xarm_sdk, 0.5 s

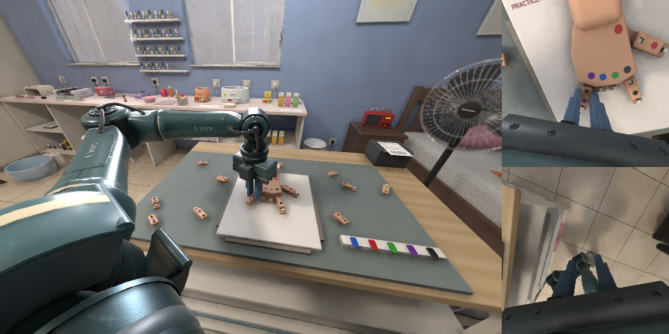R 353 -342 116, 0 1 -100, -41 -91 -1, 30. L 395 299 53, 1 0 -100, 6 -100 0, 15. Base. Head 40 33. Camera 97 58 394, 64 54 -54, 65 -76 0
right.set_servo_cartesian([352.7, -341.8, 115.8, -179.6, 0.1, -24.4])
right.set_gripper_position(234)
left.set_servo_cartesian([394.6, 299.1, 53.3, -179.8, -0.5, 3.7])
left.set_gripper_position(118)
base.move(0.0, 0.0, 0.0)
head.move(40.4, 32.9)

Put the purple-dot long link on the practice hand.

right.set_servo_cartesian([352.6, -341.7, 115.9, -179.6, 0.1, -24.3])
left.set_servo_cartesian([395.8, 299.3, 47.1, -179.8, -0.5, 3.7])
left.set_gripper_position(0)
